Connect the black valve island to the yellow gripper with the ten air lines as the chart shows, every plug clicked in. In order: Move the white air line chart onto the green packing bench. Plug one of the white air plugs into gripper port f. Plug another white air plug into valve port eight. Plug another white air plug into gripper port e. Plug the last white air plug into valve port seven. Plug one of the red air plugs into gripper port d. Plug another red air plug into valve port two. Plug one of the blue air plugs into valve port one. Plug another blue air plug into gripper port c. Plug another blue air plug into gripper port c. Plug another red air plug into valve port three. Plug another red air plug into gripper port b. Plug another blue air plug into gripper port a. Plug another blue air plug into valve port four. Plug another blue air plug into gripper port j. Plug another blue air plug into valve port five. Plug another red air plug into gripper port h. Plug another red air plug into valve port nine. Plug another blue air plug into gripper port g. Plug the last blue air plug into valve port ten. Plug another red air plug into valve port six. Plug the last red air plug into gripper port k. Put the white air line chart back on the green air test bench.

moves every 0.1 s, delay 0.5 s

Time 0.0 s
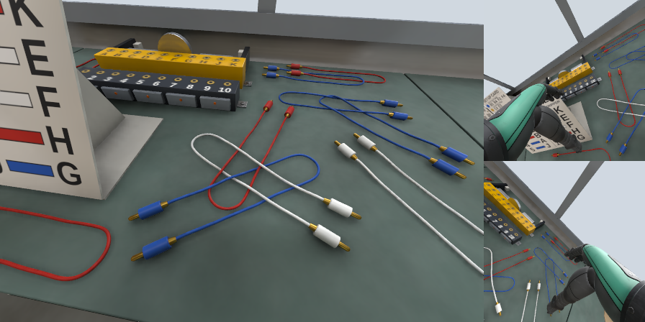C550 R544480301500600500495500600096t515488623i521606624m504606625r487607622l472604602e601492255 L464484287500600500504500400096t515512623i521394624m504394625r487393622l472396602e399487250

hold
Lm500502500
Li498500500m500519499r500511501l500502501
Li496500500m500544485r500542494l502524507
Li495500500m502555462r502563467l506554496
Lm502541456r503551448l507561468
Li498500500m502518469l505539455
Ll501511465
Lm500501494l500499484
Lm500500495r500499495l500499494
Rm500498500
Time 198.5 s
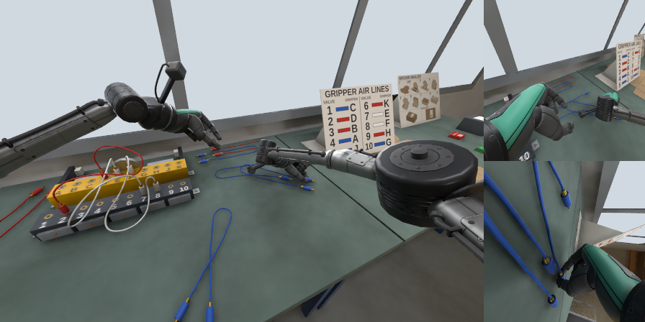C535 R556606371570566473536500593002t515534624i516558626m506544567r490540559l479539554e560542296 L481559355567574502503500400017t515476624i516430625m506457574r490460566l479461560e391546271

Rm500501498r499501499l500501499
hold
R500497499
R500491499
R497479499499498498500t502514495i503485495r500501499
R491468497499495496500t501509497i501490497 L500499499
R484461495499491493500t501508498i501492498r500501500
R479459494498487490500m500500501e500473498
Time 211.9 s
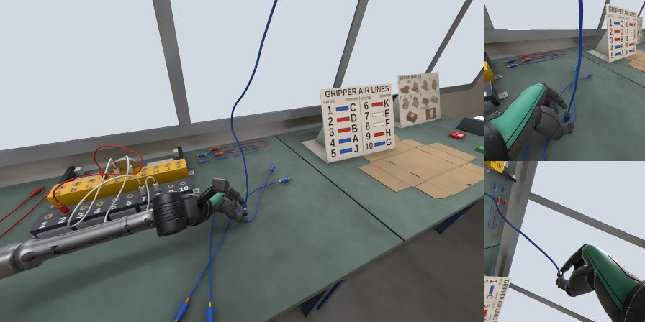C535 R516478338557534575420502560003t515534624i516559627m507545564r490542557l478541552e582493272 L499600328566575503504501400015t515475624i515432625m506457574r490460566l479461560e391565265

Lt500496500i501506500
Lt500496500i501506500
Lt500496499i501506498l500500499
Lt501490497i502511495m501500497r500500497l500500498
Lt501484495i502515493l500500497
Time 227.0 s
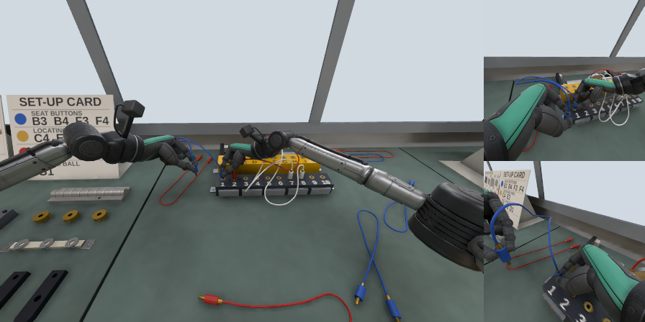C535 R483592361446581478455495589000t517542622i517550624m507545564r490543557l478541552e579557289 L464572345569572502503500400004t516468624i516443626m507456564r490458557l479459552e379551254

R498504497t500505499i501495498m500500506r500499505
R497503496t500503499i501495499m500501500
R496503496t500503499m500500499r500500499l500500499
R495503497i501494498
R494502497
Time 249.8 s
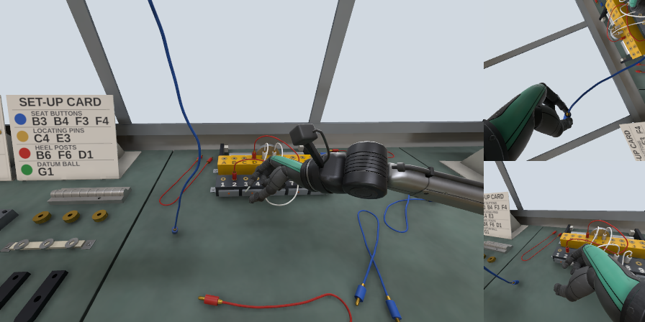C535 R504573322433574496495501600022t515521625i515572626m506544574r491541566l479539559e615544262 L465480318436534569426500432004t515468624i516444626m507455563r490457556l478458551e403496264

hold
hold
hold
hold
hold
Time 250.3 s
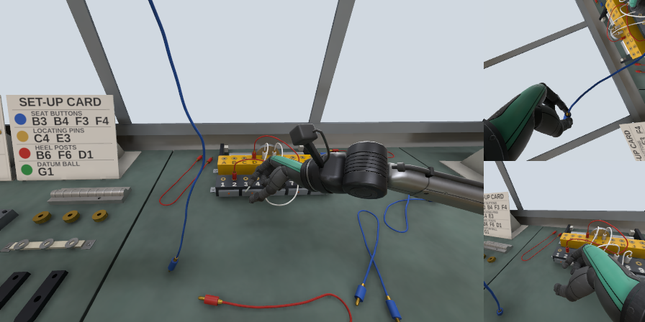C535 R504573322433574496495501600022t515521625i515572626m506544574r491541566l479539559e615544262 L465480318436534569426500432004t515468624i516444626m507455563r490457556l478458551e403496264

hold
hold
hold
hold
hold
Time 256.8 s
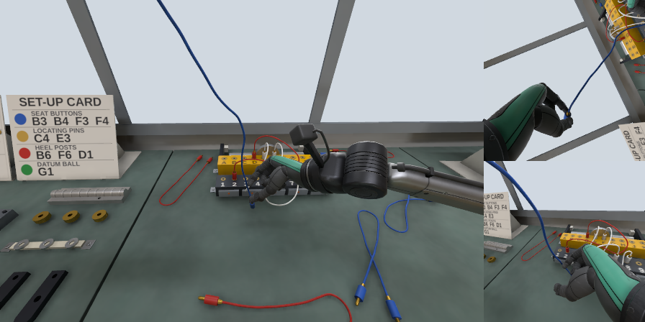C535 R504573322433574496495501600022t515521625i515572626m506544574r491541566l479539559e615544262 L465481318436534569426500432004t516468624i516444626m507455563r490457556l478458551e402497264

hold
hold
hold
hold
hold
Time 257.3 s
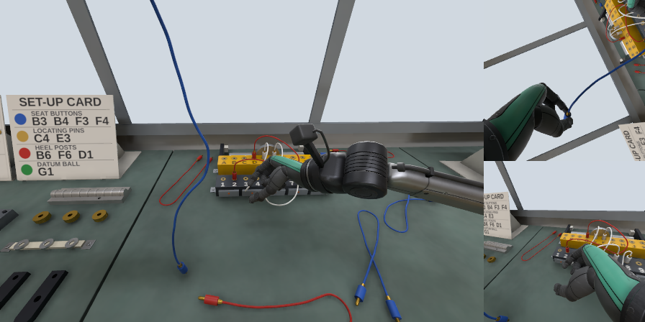C535 R504573322433574496495501600022t515521625i515572626m506544574r491541566l479539559e615544262 L465481318436534569426500433004t516468624i516444626m507455563r490457556l478458551e402497264

hold
hold
hold
hold
hold
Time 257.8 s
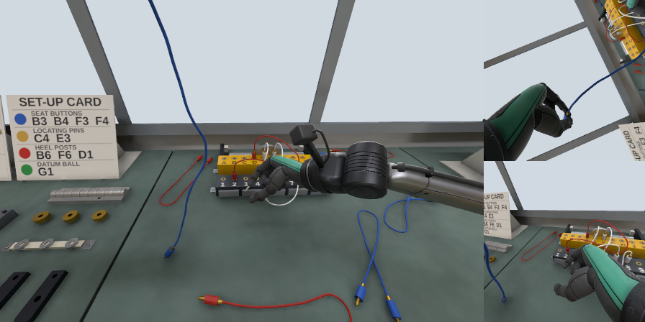C535 R504573322433574496495501600022t515521625i515572626m506544574r491541566l479539559e615544262 L465481318436534569426500433004t515468624i516444626m507455563r490457556l478458551e402497264

hold
hold
hold
hold
hold
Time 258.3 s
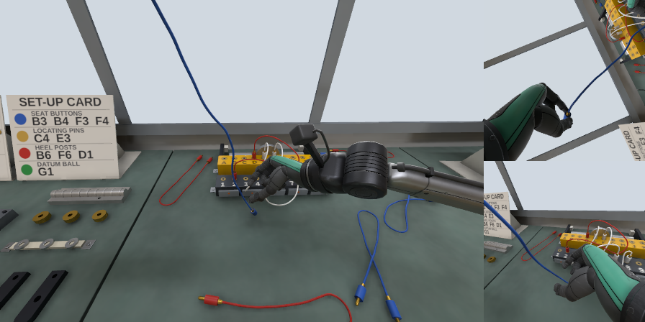C535 R504573322433574496495501600022t515521625i515572626m506544574r491541566l479539559e615544262 L465481318436534569426500432004t515468624i516444626m507455563r490457556l478458551e402497264

hold
hold
hold
hold
hold
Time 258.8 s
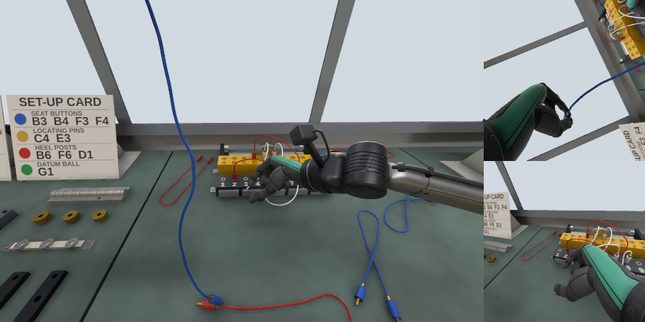C535 R504573322433574496495501600022t515521625i515572626m506544574r491541566l479539559e615544262 L465481318436534569426500433004t515468624i516444626m507455563r490457556l478458551e402497264

hold
hold
hold
hold
hold
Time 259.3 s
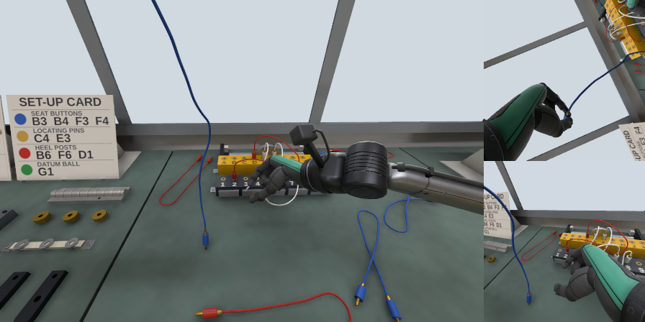C535 R504573322433574496495501600022t515521625i515572626m506544574r491541566l479539559e615544262 L465481318436534569426500432004t515468624i516444626m507455563r490457556l478458551e402497264

hold
hold
hold
hold
hold
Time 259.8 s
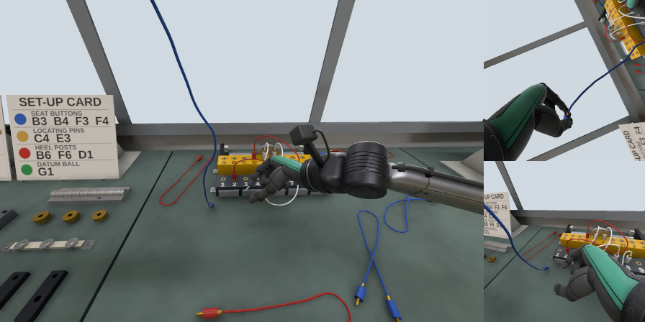C535 R504573322433574496495501600022t515521625i515572626m506544574r491541566l479539559e615544262 L465481318436534569426500432004t515468624i516444626m507455563r490457556l478458551e402497264

hold
hold
hold
hold
hold
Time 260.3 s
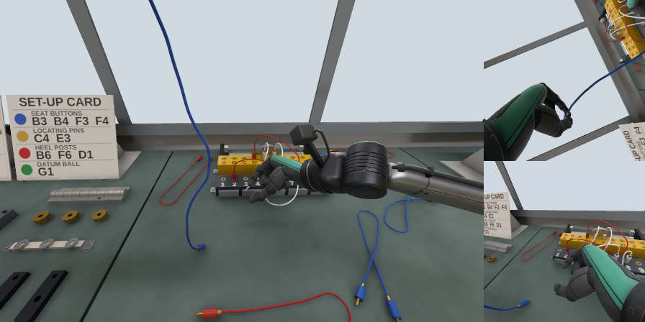C535 R504573322433574496495501600022t515521625i515572626m506544574r491541566l479539559e615544262 L465481318436534569426500433004t515468624i516444626m507455563r490457556l478458551e402497264

hold
hold
hold
hold
hold
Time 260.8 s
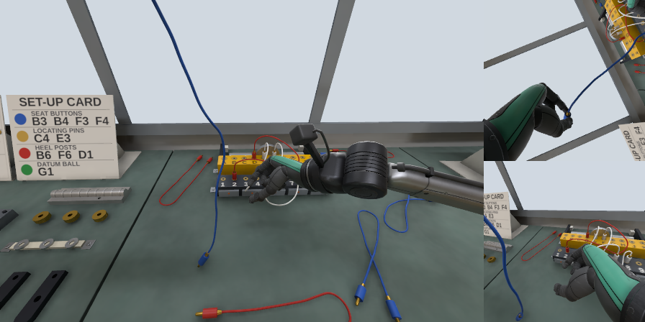C535 R504573322433574496495501600022t515521625i515572626m506544574r491541566l479539559e615544262 L465481318436534569426500432004t515468624i516444626m507455563r490457556l478458551e402497264

hold
hold
hold
hold
hold
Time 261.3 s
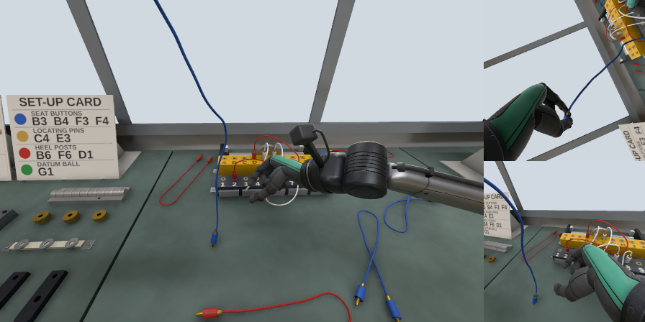C535 R504573322433574496495501600022t515521625i515572626m506544574r491541566l479539559e615544262 L465481318436534569426500432004t515468624i516444626m507455563r490457556l478458551e402497264

hold
hold
hold
hold
hold
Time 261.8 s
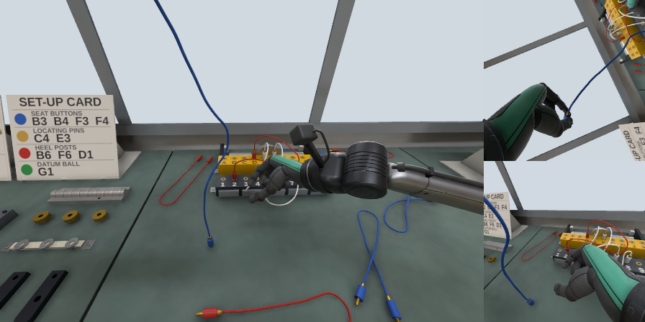C535 R504573322433574496495501600022t515521625i515572626m506544574r491541566l479539559e615544262 L465481318436534569426500432004t515468624i516444626m507455563r490457556l478458551e402497264

hold
hold
hold
hold
hold
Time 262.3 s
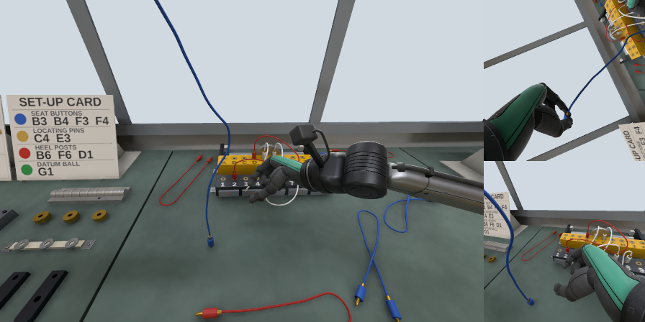C535 R504573322433574496495501600022t515521625i515572626m506544574r491541566l479539559e615544262 L465481318436534569426500432004t515468624i516444626m507455563r490457556l478458551e402497264

hold
hold
hold
hold
L500502500
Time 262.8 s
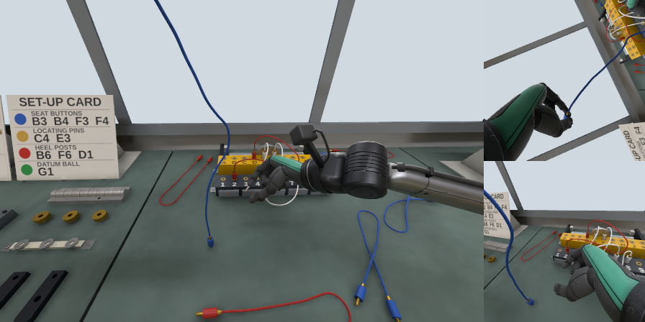C535 R504573322433574496495501600022t515521625i515572626m506544574r491541566l479539559e615544262 L465481318436534569426500432004t515468624i516444626m507455563r490457556l478458551e402497264

L500503500
L500502500
hold
hold
hold
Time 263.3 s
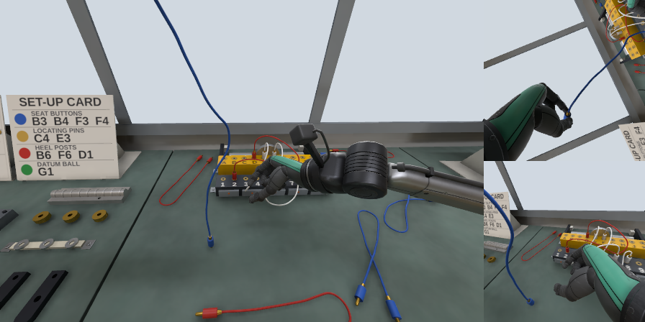C535 R504573322433574496495501600022t515521625i515572626m506544574r491541566l479539559e615544262 L465481318436534569426500433004t515468624i516444626m507455563r490457556l478458551e402497264

Lt501486496i503517493
hold
hold
hold
hold
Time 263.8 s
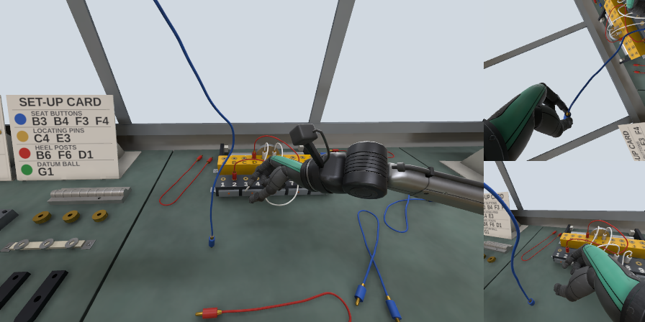C535 R504573322433574496495501600022t515521625i515572626m506544574r491541566l479539559e615544262 L465482318436534569426500432004t515468624i516444626m507455563r490457556l478458551e402497265

Lt502484495
hold
hold
hold
hold
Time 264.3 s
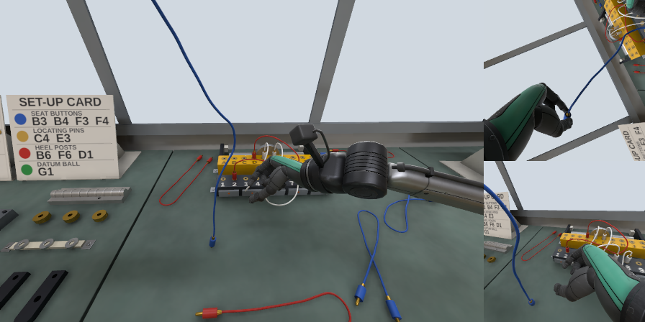C535 R504573322433574496495501600022t515521625i515572626m506544574r491541566l479539559e615544262 L465482318436534569426500432004t515469624i516444626m507455563r490457556l478458551e402497264

R495511495500497502500
R489524490501493505500
R484536485501490507500
R481542483502489509500 L500500500
R478544482502488509500
R477542481501489508500
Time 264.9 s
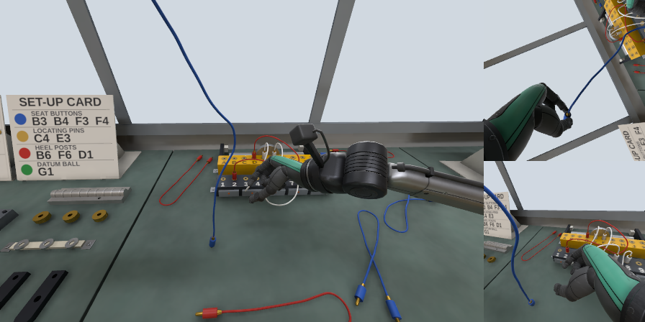C535 R504573322433574496495501600022t515521625i515572626m506544574r491541566l479539559e615544262 L466482318436534569426500433004t515469624i516444626m507455563r490457556l478458551e402497264

R476530485501493506500e489521508
R475516489501496503500
R476507492
R480503495500500501500
R489501497
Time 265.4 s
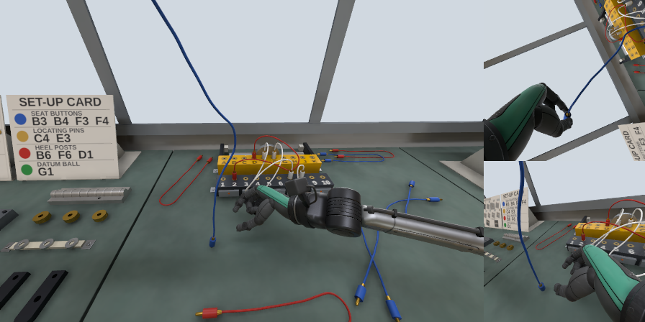C535 R493593313425564483475497597022t515521625i515572626m506544574r491541566l479539559e612557262 L466482318436534569426500433004t515469624i516444626m507455563r490457556l478458551e402497265

hold
hold
hold
hold
hold
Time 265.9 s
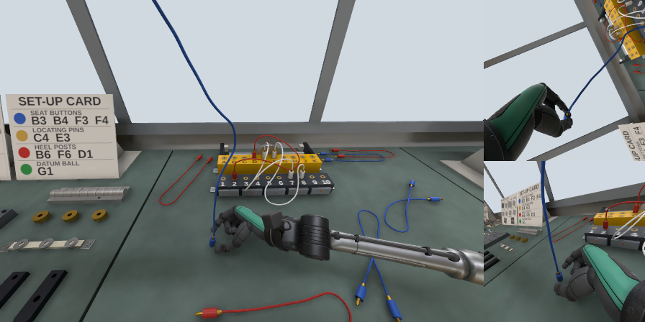C535 R482599308423561479470495595022t515521625i515572626m506544574r491541566l479539559e606564267 L465482318436534569426500432004t515469624i516444626m507455563r490457556l478458551e402497264

R499500500500500499500t500507500i500494500
Lt503484495
R499500500t500507500i500494500
Rt500506500i500494500
Rt500505500i500494500
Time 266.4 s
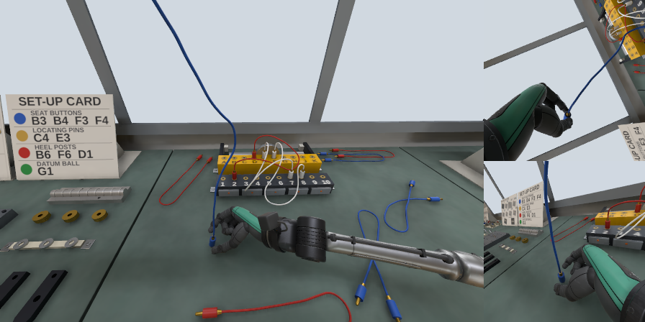C535 R481599308423561480470494595022t515521625i515572626m506544574r491541566l479539559e606564267 L466482318436534569426500433004t515469624i516444626m507455563r490457556l478458551e402497264

Rt500506500i500494500
Rt500506500i501494500
Rt500506500i501494500
Rt500505498i501495498r500500499
Rt501511496i502489496m500500497r500500497l500500498
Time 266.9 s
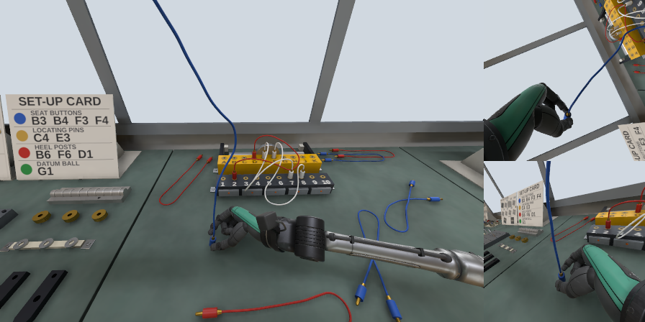C535 R481599308424561480470495595009t515530625i515564626m506544574r491541566l479539559e606565267 L465482318436534569426500433004t515469624i516444626m507455563r490457556l478458551e402497264

Rt501516493i502484493l501500497
Ri502484494m500500497r499500497
Rt502517494i503484494m500500497r499500497l501501497
Rm500500497
Rm500500497r500500497l500500498
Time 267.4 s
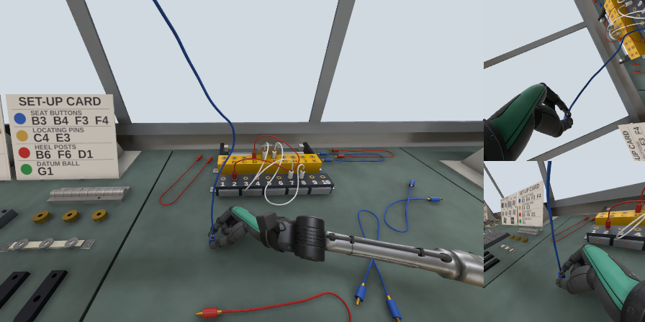C535 R481599308424561480470495595003t515534625i516560626m506544574r491541566l479539559e605565267 L465482318436534569426500432004t516469624i516444626m507455563r490457556l478458551e402497264

Rm500500497r500501497l500500498
hold
Rm500500497r500501497l500501498
R500499500
R500493501m500500497r500501498l500501498 L500506501498499497500
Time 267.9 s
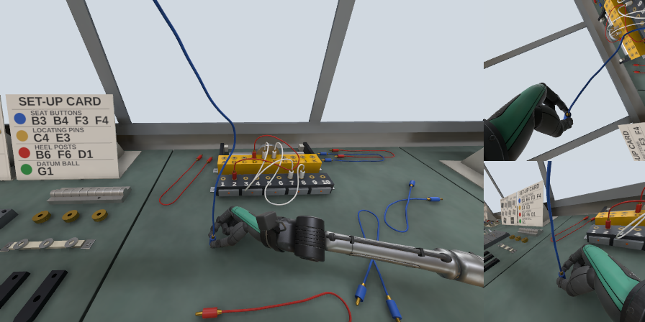C535 R481599308424561480470495595001t515535624i517559625m506544569r490541561l479540555e606565267 L465482318436534569426500432004t516469624i516444626m507455563r490457556l478458551e402497264

R500485502 L500515503495497494500
R500471505500499499500 L499529506492494488500
R500457507500498498500t503517494i501484494m500501499r500501499l500501499 L499541509488492482500e497513508
R499448508500498497500 L499550511485490478500
R499444509500498497500 L498555512484489477500
R500445514500498497500e496468512 L498558513484489476500
